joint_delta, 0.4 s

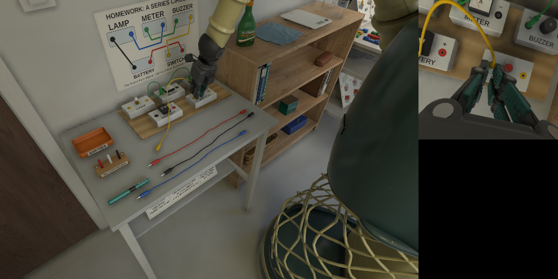R joints 144 -7 7 120 -59 -12 95, 703 -157 83, 33 -15 -93, -47 -88 -2, 11. Torso joints 520. Base. Camera 344 580 647, 27 -64 -72, -92 -38 0

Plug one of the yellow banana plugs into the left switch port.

R497497498499500503501489 B500500500
